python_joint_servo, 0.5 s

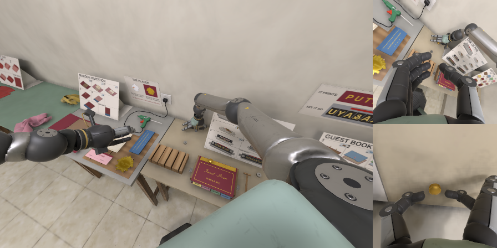R joints 71 29 -100 36 -57 0 42, 683 -391 14, 16 -6 -99, 52 85 3, 37, tips 0 -28 129, 23 100 132, 0 26 130, -23 101 131. L joints 95 55 -95 128 -36 -11 -127, 526 24 361, 41 -68 -60, -41 -73 55, 16, tips 0 18 144, 23 -16 147, 0 -16 147, -23 -16 146. Torso joints 830. Base. Head -26 46. Camera 128 -35 757, 62 -30 -72, -44 -90 0
right.servo_j([1.243, 0.498, -1.746, 0.625, -0.992, 0.003, 0.728])
right.gripper.move(0.037)
right.move_thumb(0.000, -0.028, 0.129)
right.move_index(0.023, 0.100, 0.132)
right.move_middle(0.000, 0.026, 0.130)
right.move_ring(-0.023, 0.101, 0.131)
left.servo_j([1.659, 0.956, -1.657, 2.241, -0.621, -0.186, -2.210])
left.gripper.move(0.016)
left.move_thumb(0.000, 0.018, 0.144)
left.move_index(0.023, -0.016, 0.147)
left.move_middle(0.000, -0.016, 0.147)
left.move_ring(-0.023, -0.016, 0.146)
torso.move(0.830)
base.move(0.000, 0.000, 0.000)
head.move(-0.453, 0.807)

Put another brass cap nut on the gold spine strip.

right.servo_j([1.216, 0.460, -1.756, 0.553, -0.961, 0.022, 0.709])
right.move_index(0.023, 0.103, 0.128)
right.move_ring(-0.023, 0.103, 0.128)
left.servo_j([1.659, 0.955, -1.658, 2.239, -0.621, -0.186, -2.210])
left.gripper.move(0.017)
left.move_thumb(0.000, 0.019, 0.144)
left.move_index(0.023, -0.016, 0.146)
left.move_middle(0.000, -0.017, 0.146)
head.move(-0.452, 0.808)
